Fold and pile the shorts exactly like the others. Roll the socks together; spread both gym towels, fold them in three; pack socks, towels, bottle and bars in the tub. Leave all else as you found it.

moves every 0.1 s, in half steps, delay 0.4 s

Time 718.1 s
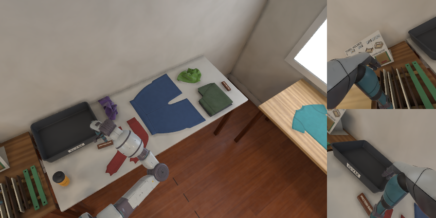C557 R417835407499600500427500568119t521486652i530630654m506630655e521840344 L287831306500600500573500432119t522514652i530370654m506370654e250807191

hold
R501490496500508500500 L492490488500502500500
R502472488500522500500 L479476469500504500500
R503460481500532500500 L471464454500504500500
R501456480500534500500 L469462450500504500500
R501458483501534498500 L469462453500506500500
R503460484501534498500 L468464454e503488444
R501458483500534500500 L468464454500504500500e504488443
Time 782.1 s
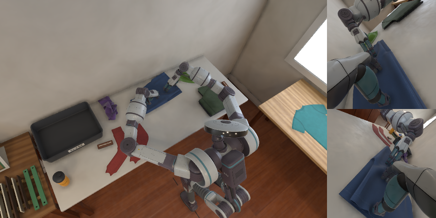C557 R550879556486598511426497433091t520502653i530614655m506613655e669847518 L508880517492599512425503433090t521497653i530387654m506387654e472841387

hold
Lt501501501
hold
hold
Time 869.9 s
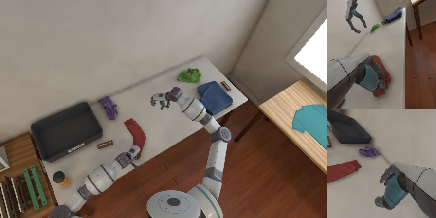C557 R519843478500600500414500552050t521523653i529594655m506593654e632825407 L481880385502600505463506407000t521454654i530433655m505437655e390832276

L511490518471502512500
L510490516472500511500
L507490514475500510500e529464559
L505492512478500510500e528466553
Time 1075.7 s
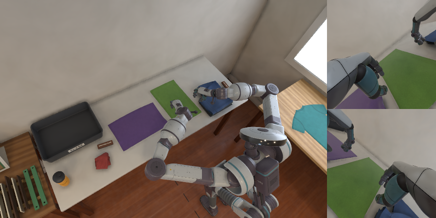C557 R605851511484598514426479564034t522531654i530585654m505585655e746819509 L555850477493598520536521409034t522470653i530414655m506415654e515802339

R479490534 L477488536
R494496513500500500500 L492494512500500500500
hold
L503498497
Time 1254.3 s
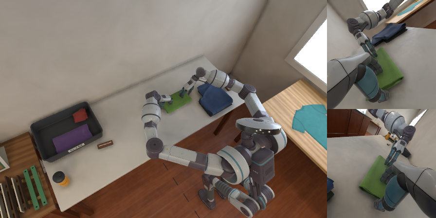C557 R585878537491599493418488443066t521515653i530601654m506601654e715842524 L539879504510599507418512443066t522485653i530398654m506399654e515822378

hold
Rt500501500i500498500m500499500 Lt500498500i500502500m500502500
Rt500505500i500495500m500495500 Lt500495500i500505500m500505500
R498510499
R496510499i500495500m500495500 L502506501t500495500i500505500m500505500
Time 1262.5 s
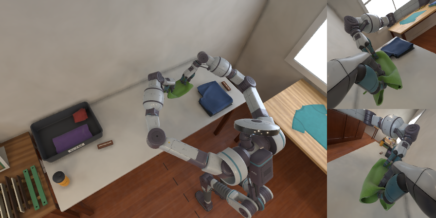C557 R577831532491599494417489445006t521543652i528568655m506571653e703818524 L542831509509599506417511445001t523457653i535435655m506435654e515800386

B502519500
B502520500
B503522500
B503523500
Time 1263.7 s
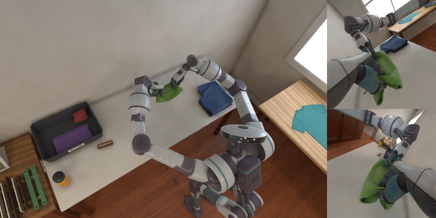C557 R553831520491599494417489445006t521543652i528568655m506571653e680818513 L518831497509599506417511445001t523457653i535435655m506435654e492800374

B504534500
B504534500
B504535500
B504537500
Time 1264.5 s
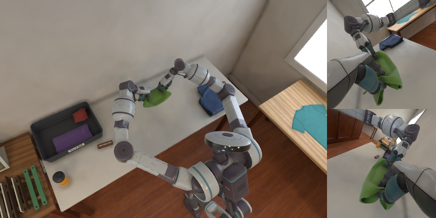C557 R528831507491599494417489445006t521543652i528568655m506571653e655818500 L493831484509599506417511445001t523457653i535435655m506435654e467800362

B505540500
B504541500
B504541500
B505541500
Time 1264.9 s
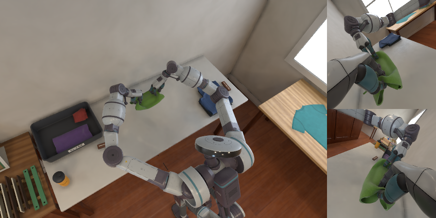C557 R513830500491599494417489445006t521543652i528568655m506571653e640818493 L478831476509599506417511445001t523457653i535435655m506435654e453800354

B505541500
B505542499
B505542499
B505542500
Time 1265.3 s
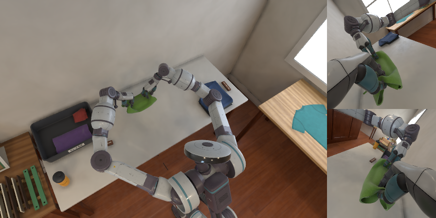C557 R498831491491599494417489445006t521543652i528568655m506571653e625818485 L462831468509599506417511445001t523457653i535435655m506435654e437800346

B504542501
B504542500
B505542500
B505542500
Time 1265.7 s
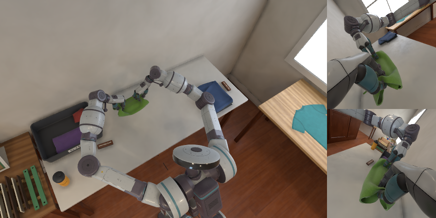C557 R482831484491599494417489445006t521543652i528568655m506571653e609818477 L447831461509599506417511445001t523457653i535435655m506435654e421800339

B505541500
B505541500
B505541500
B504541500
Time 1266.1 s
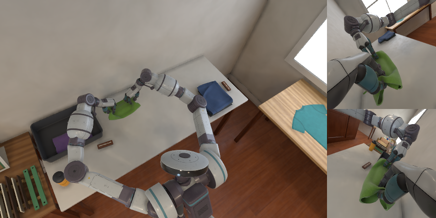C557 R466830475491599494417489445006t521543652i528568655m506571653e593818468 L430830452509599506417511445001t523457653i535435655m506435654e405800330

B504540500
B505539500
B505539500
B504538500
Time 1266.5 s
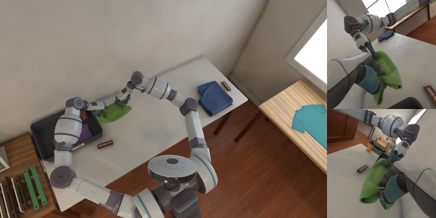C557 R450831467491599494417489445006t521543652i528568655m506571653e577818460 L415831444509599506417511445001t523457653i535435655m506435654e389800322

B504538500
B504537500
B504536500
B504535500
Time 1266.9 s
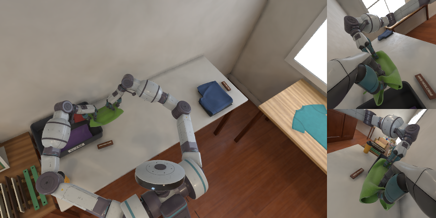C557 R435831460491599494417489445006t521543652i528568655m506571653e562818453 L400831437509599506417511445001t523457653i535435655m506435654e374800314

B504534500
B504533500
B504532500
B504532500
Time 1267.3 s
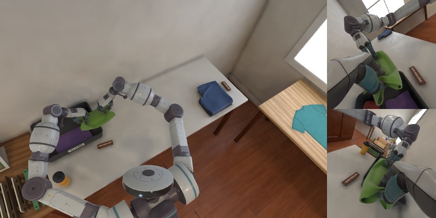C557 R421831452491599494417489445006t521543652i528568655m506571653e548818445 L385831429509599506417511445001t523457653i535435655m506435654e360800307

B503530500
B503529500
B503528500
B503527499
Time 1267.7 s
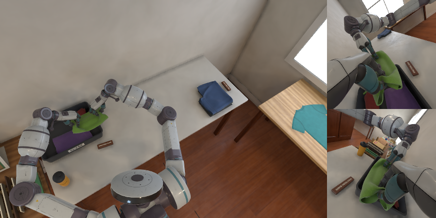C557 R408831446491599494417489445006t521543652i528568655m506571653e535818439 L373831423509599506417511445001t523457653i535435655m506435654e347800301

L500500500 B503525500
B503523500
B503522500
B502521500
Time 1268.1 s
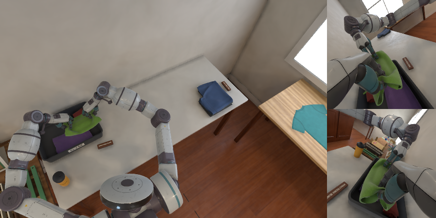C557 R397831440491599494417489445006t521543653i528568655m506571653e523818433 L362831417509599506417511445001t523457653i535435655m506435654e336800295

B502520500
B502518500
B502516500
B502515500
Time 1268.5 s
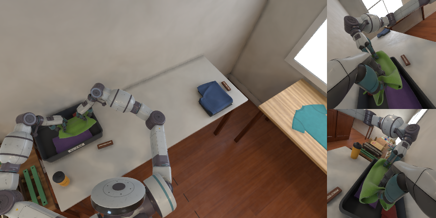C557 R388831436491599494417489445006t521543653i528568655m506571653e514818429 L353831413509599506417511445001t523457653i535435655m506435654e327800291

B502514500
B501512500
B501510500
B501509500
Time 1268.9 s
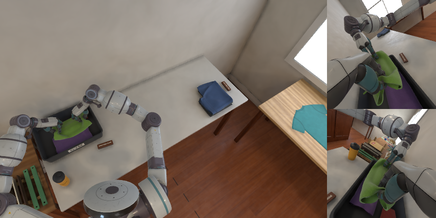C557 R382831433491599494417489445006t521543653i528568655m506571653e507818425 L347831410509599506417511445001t523457653i535435655m506435654e320800287

B501507500
B500505500
B500504500
hold
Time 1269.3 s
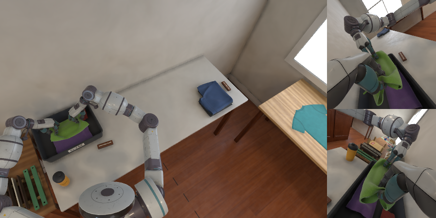C557 R377831431491599494417489445006t521543653i528568655m506571653e503818423 L342831407509599506417511445001t523457653i535435655m506435654e315800284

hold
hold
R500520500 L500520500
R500538500 L498538499
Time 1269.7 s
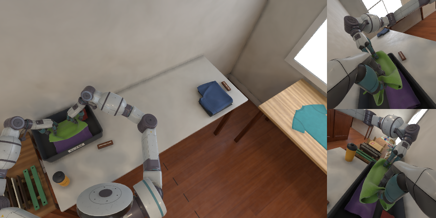C557 R375831429491599494417489445006t521543653i528568655m506571653e500818421 L340831406509599506417511445001t523457653i535435655m506435654e313800283

R497550500 L496550499
R496548502500498500500 L496546499500498500500e495516493
R499546502 L497546497e495516493
R500546500 L498544496e495518496
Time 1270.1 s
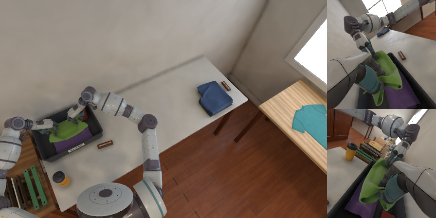C557 R375833429491599494417489445006t521543653i528568655m506571653e500819421 L340833406509599506417511445001t523457653i535435655m506435654e312801283

R500546500501500498500e506516500 L498548499499500502500e498518499
R499548502e504512498 L496546502e498516499
R497546503501500498500 L496546502499500502500e500514500
R499548502501500498500 L496548502
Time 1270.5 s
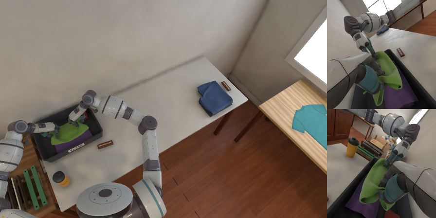C557 R375843430491599494417489445006t521543653i528568655m506571653e501824421 L339843406509599506417511445001t523457653i535435655m506435654e311805282

R497546500 L496546502
R497546500501500498500 L496546499499500502500
R500536500 L498536499
R501524498 L500524497
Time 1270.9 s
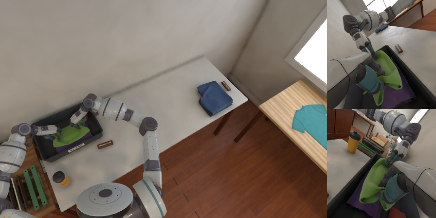C557 R374853430492600494417490445006t521543653i528568655m506571653e502828421 L339853406508600505417510444001t523457653i535435655m506435654e311809282

R504520498 L501518496
R503520497 L501518496
R503520497 L501520496e498502496
R503520497 L501520496
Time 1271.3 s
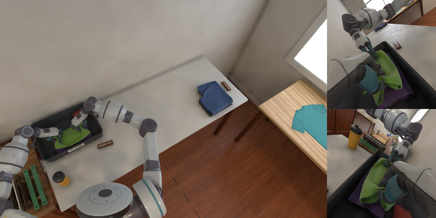C557 R374862430493600495417491444006t521543653i528568655m506571653e502833420 L339862406508600505417509444001t523457653i535435655m506435654e311813282

R505516497 L501516496
R504514495 L502514494
R504514495 L502512494
R504514495 L502514494
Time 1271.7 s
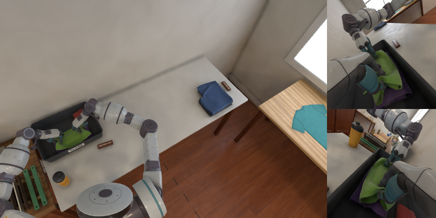C557 R374866429492600495417491445006t521543653i528568655m506571653e503835420 L339866406508600505417509444001t523457653i535435655m506435654e311815281

R501510498e504498501 L500512497
R502508501 L498510499
R500506503 L499508502
R500508503 L499506502
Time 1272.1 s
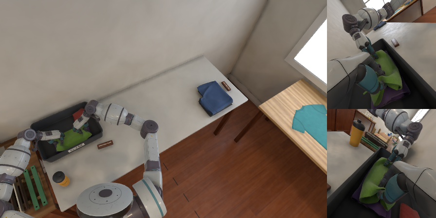C557 R375870428492600495417491444006t521543653i528568655m506571653e504837420 L340869405508600505418509444001t523457653i535435655m506435654e310816280

R499506504 L497506503
R500506503 L496506502
L497506500
hold
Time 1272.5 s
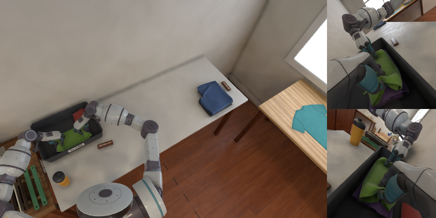C557 R375871428492600495417491444006t521543653i528568655m506571653e505838420 L340871405508600505418509444001t523457653i535436655m506435654e310818280

R499500502
L500500500
hold
R502502501501500498500t502513495i501492496m500501499 L498502499500500503500t500485494i495508496m500498498
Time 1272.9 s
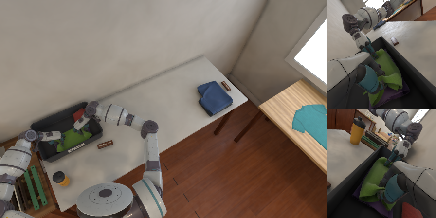C557 R375873428492600495417491444006t521543653i528568655m506571653e505838420 L339873405508600505418509444001t523457653i535435655m506435654e310818280

R502502501503500497500t501491500i501514500m500515501 L498502499499500504500t499508499i496486500m499484500
R503502503t500476501i501525501m500525501 L496502499t498525501i498475500m500470501
R505502504t500473501i500521500m500523501 L496500499t500528501i498469499m500475501
R506502502i500523498 L494500498t500519500m500484500
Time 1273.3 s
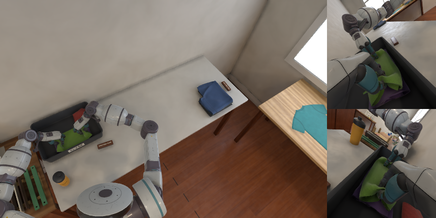C557 R374873429492600495417491444006t521543653i528568655m506571653e504838420 L339873405507600505418509444001t523457653i535435655m506435654e310818280

R506500502t500493500i500517498m500506500 L495500496t500506499i499489499m500492499
R506498502t500499500i500514498m500503500 L495500496i500498500m500496500e498492499
R505500504i500501500m500502500 L495500496
R505500504i500494501 L495498496
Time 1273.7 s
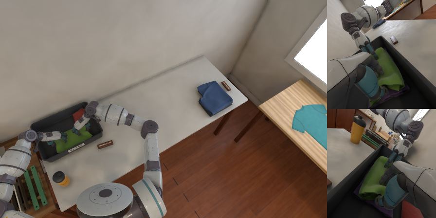C557 R375873429494600496417493444053t521520653i530591655m506596654e505838420 L338873404506600504417507444052t521480654i531407655m506407655e310818280

R505500504m500499500 L495500496
R505500504i500495501 L494502498
R505500504 L494502498
R506500505 L494500495
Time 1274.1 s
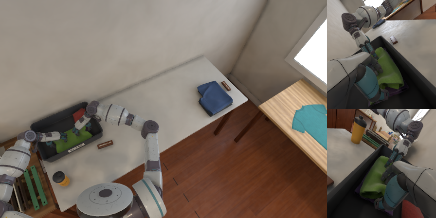C557 R376873430494600496417493444065t521517653i530604653m506600654e505838420 L337873404506600504417507444060t521483653i530402654m506402654e310817279

R506500502 L494500495
R506500502 L494500498
R505500504 L494500498
R505500504 L495500496
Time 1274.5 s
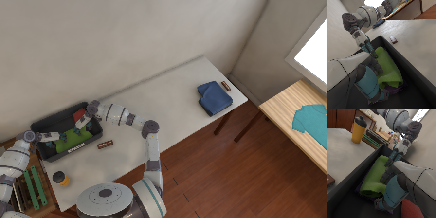C557 R378873431494600496417493444061t521517653i530598655m506599654e506838420 L336873403506600504417507444060t521483653i530402655m506402654e310817279

R505500504 L495500496
R505500504 L495500496
R505500504 L494500498
R506500502 L494500498
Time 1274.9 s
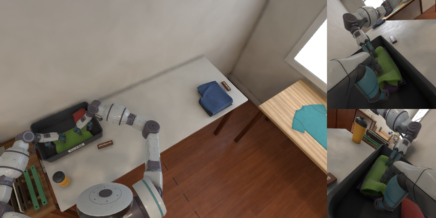C557 R379873431494600496417493444061t521517653i530598655m506599654e507838420 L335873402506600504417507444060t521483653i530402655m506402654e310817278

Re502492501
Rm500499500
hold
R502502501
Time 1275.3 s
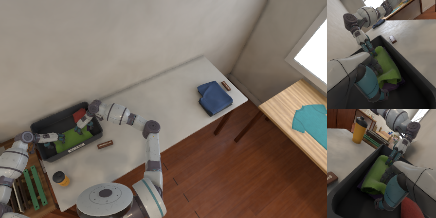C557 R380873432494600496417493444061t521517653i530598655m506599654e508839420 L334873401506600504417507444060t521483653i530402655m506402654e309818277

L500500500
hold
R500500500
Rm500499501
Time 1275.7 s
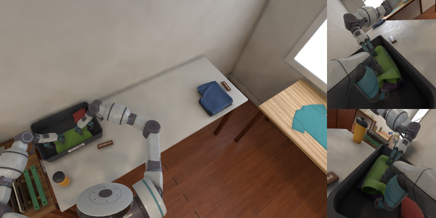C557 R380873432494600496417493444061t521517653i530598655m506599654e508838420 L334873401506600504417507444060t521483653i530402655m506402654e309817277

L498500499
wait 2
Rm499499499
hold
R502500501501500496500t500503500i500496500m500495499 L498498499497500503500t500496500i500503500m500504500
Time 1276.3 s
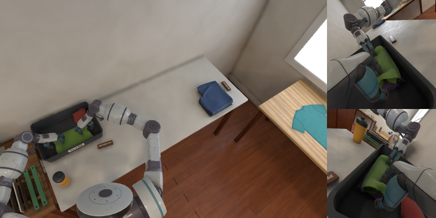C557 R380873432494600496417493444061t521517653i530598655m506599655e509838420 L334873401506600504417507444060t521483653i530402655m506402654e309817277

R505498504505500491500t500507500i500493500m501492500 L497498497494500508500t500492500i500507500m500507500
R506496505508500488500t500510500i500490500m501489500 L495496496492500512500t500489500i500510500m500510500
R507498504509500487500t500511500i500489500m500488500 L495496496491500513500t500489500i500511500m500511500
R506498502509500487500t500510500i500489500m500488500 L494496498491500513500t500491500i500512500m500511500
R505498504510500485500t500510500m500494500 L494498498491500513500t500491500i500511500m500505500
R505498504509500487500t500504500i500494500m500494500 L494498498491500513500t500493500i500505500m500506500
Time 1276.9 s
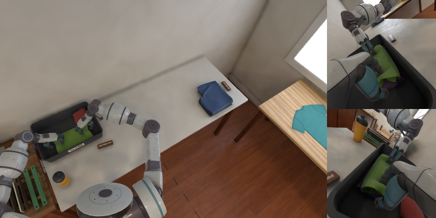C557 R381873433498600498417497444051t521522653i530593655m506593655e508836420 L333872401502600502417503444051t521477653i530406655m506407655e310816277

R505498504509500487500t500503500i500494499m500495499 L494498498491500513500t500498500i500505499e507470516
R505498504509500487500t500499500i500496499m500497499 L496498499490500515500t500498500m500504500
R505500504510500485500t501509498i500491498m500495498 L497498497490500515500t500498499i500507499m500502499
R506502502509500487500t502518495i500487496m500493497 L497500497491500513500t499500500i500502500
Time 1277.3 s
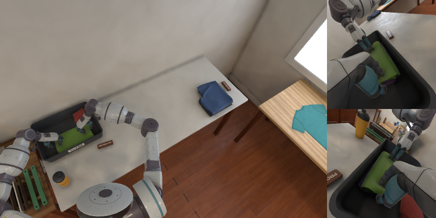C557 R382872434507600505417509444029t521534653i529584655m506583655e505832421 L332872400493600495417491444028t522466653i530417655m506417655e310812280

R506500505508500488500t500499500i500499500m500498500 L494500498494500510500t500499500m500501500
R505500504506500490500t499496501i500503501 L493500496495500509500t500495499i499504498m500503499
R505500504506500492500t500499500i500500501m500500501 L493500496494500508500t500499500i500502499m500501500
R506502502505500494500t500497501i500501500m500500501 L494502495494500508500t500498500i500504499
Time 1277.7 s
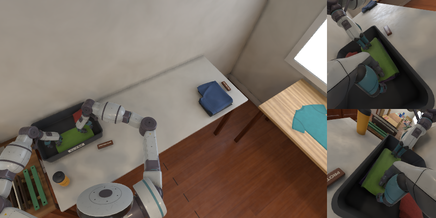C557 R383871435517598512419520445019t522539652i529578654m506579654e501828421 L331871399483598488419479445021t522462653i530420655m506421654e312807283

R505502504504500493500t500497501 L495502496496500507500t500496499i500504500m500501500
R506502505504500493500i501504501m500501500 L494502498496500507500t500502501i500499501m500499501
R508500506504500493500 L491500495495500506500
R509502505504500495500 L493500496496500505500m500499500
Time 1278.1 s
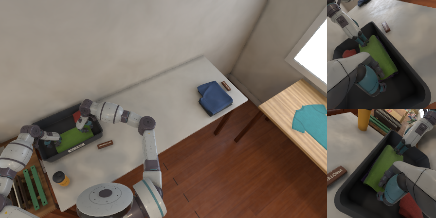C557 R385871436523596516420528447015t522542652i529575654m506578654e499825421 L329871398477596484420472446017t522460652i530423654m506423654e313805285

L497498497t500501500
R502502501
L500500500
Ri499500500
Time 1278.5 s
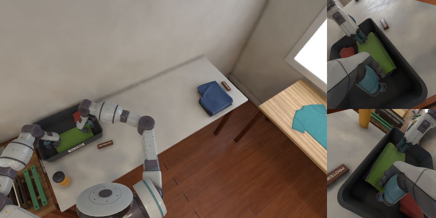C557 R387871437528594518422533447021t521538653i530579655m506578655e498824421 L327871397472594481422467447019t521462653i530423655m506422655e313804286

hold
Ri499499500
hold
L500502503
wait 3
R500484500499500502500t500497500i501504499m500504499 L500490500t500504500i500496500m500496500
